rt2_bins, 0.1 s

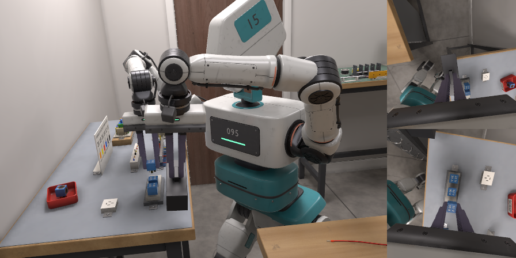R 377 -137 978, 1 0 -100, 77 -64 1, 27. L 459 94 1058, -6 -19 -98, 77 -63 8, 11. Base. Camera 901 672 1415, -62 -71 -33, -73 68 -8

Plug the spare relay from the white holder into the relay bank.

0 127 128 123 128 128 128 254 128 128 128 128 128 128 255 128 128 128
